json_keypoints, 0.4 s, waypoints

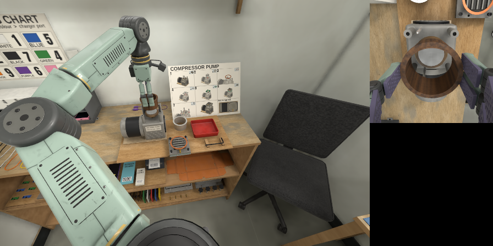R 778 33 229, 0 0 -100, -100 5 0, 75. Base. Head -11 42. Camera 238 -16 554, 72 -15 -67, -20 -98 0
{"arm": {"points": [778.3, 33.4, 348.6, 825.5, 30.7, 228.5, 730.7, 35.2, 228.6]}, "base": [0.0, 0.0, 0.000], "head": [-0.198, 0.739]}

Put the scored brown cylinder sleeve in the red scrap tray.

{"arm": {"points": [762.8, -106.1, 362.1, 805.6, -108.4, 242.1, 719.9, -104.4, 242.1]}}
